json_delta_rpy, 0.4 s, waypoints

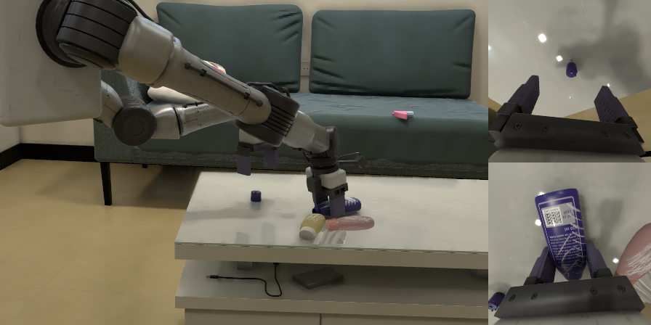R 698 -133 20, 21 -3 -98, -12 -99 0, 51. L 632 67 92, 0 0 -100, -99 -14 0, 94. Base. Camera -427 -1154 509, 62 75 -24, 77 -63 2

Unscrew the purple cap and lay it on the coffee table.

{"right": {"position": {"x": 0.3, "y": -0.3, "z": 0.4}, "grip": 0.73}, "left": {"position": {"x": 0.1, "y": -0.2, "z": 0.1}}}
